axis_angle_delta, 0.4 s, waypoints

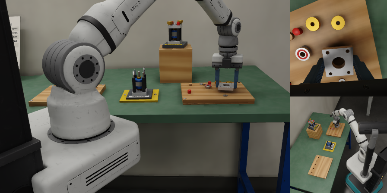R 699 -99 45, 0 0 -100, 33 -94 0, 57. Base. Camera -334 -542 383, 72 61 -33, 63 -78 -4

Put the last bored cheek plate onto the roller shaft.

position: -6.9 10.6 6.8; rotation: 0.05 0.03 1.00 5.4; gripper: 4.8
base: 0.0 0.0 0.0
